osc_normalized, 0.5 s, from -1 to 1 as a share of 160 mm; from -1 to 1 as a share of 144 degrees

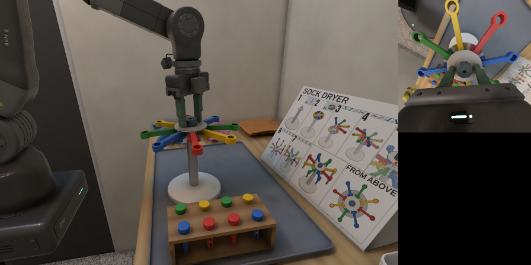R 517 1 224, 0 0 -100, 78 63 0, 48. Base. Camera 461 -539 396, 13 92 -36, 99 -16 -4

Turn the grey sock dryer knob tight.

[-0.004, 0.001, -0.002, 0.000, 0.001, 0.027, 0.85, 0.000, 0.000, 0.000]
